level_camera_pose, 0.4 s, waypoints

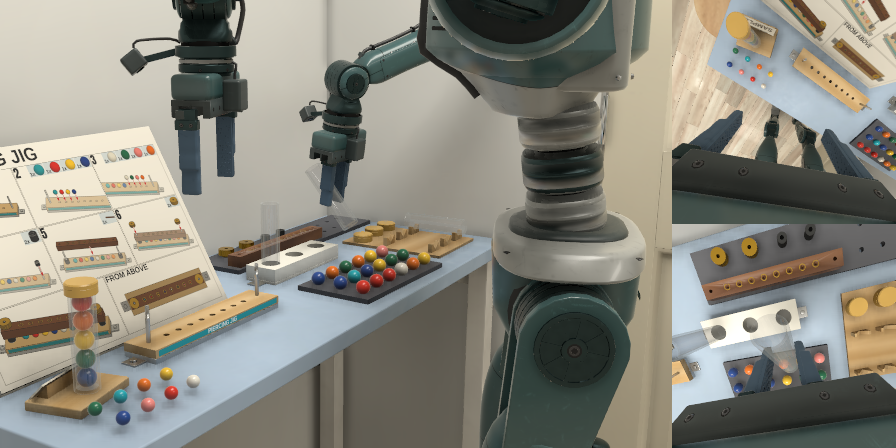R -6 308 1529, -12 99 8, 52 -1 85, 30. L -150 181 1029, 0 100 0, 20 0 98, 110. Base. Camera 431, 0 23 97, 100 0 0
R499577632488599508552499585030 L463545507500600500520500598110 B500500500

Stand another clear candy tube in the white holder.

R487577626451582531553499585021
